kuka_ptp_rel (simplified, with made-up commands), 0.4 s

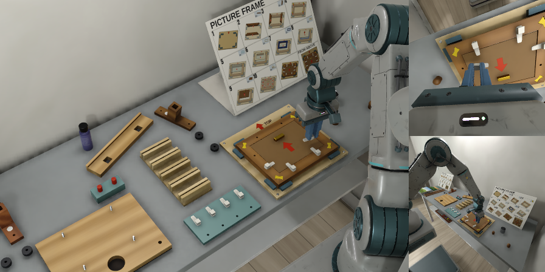R joints 40 42 13 110 -17 31 -4, 477 -237 72, 0 0 -100, 20 98 0, 11. Torso joints 516. Base. Camera -223 643 1224, 55 -40 -73, -58 -81 0

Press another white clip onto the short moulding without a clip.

PTP_REL {A1 4.32, A2 3.37, A3 2.33, A4 -5.14, A5 -2.97, A6 2.17, A7 -10.96}
GRIP(0.5)
